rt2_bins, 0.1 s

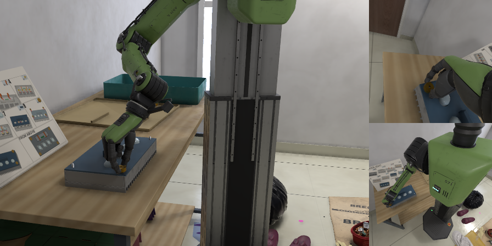R 315 -440 67, 0 0 -100, 47 -88 0, 3, tips 1 33 125, 26 60 125, 7 43 70, -10 41 62. Base. Camera 1254 -412 461, -95 14 -28, 14 99 2

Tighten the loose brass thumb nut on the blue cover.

0 128 128 128 128 128 128 255 130 128 127 127 129 127 128 128 128 128 128 128 128 128 128
